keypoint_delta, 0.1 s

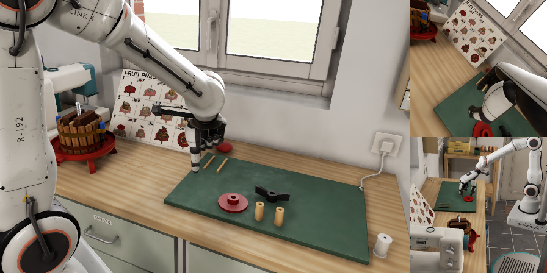R -12 453 806, -1 100 5, 6 -5 100, 35, tips 22 28 176, 22 105 177, 9 62 104, -14 57 93, -30 55 84. Base. Camera 582, 1 42 91, 100 -3 0

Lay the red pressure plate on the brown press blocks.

R546513475504499504501500495t500501500i500500501m500500501r500500501l500500501
